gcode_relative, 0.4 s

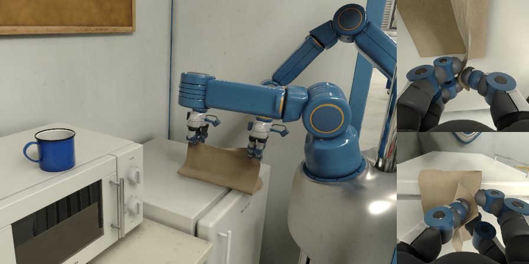R 332 192 989, -1 8 -100, -71 70 7, 0, tips 0 -2 115, 16 23 115, -19 11 121. L 506 367 981, 3 9 -100, -71 70 4, 0, tips 0 9 112, 16 -10 114, -16 -9 114. Camera -715 722 1426, 91 -27 -31, -27 -96 5

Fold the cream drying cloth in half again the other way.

T1 G91 G1 X10.4 Y-10.5 Z-13.3 A1.3 B1.2 C0.0 S0.0
T2 G91 G1 X10.2 Y-10.6 Z-12.4 A0.7 B0.9 C-0.5 S0.0
